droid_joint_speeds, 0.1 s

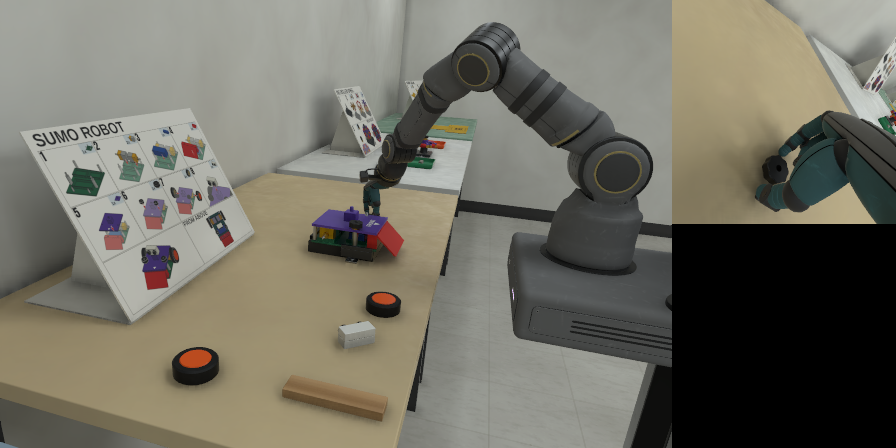R joints -4 48 -40 101 37 10 4, 497 -280 14, 0 0 -100, 55 -83 0, 24, tips 13 14 104, 13 65 105, 5 37 63. Torso joints 498. Base. Camera 263 868 378, 26 -91 -32, -96 -29 5

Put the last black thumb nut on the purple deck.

[0.00, 0.00, 0.00, 0.00, 0.00, 0.00, 0.00, 0.79, -0.001, 0.026, 0.000, 0.000, -0.021, 0.000, 0.000, 0.000, 0.000, 0.000, 0.000, 0.000, 0.00]
